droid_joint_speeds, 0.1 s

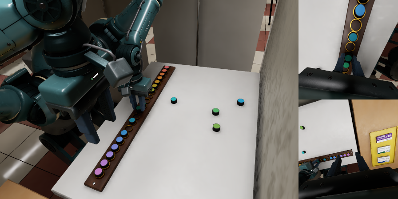R joints 154 48 -125 87 -51 109 -148, 400 -311 280, 0 0 -100, 0 -100 0, 44. L joints 131 8 -111 118 123 -62 4, 288 -15 40, 0 0 -100, -100 0 0, 22. Torso joints 248. Base. Camera 607 -492 532, -38 67 -63, 91 40 -12

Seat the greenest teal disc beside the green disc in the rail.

[0.00, 0.00, 0.00, 0.00, 0.00, 0.00, 0.00, 0.60, -0.03, -0.03, -0.03, 0.02, -0.05, 0.05, 0.04, 0.87, 0.000, 0.000, 0.000, 0.00]
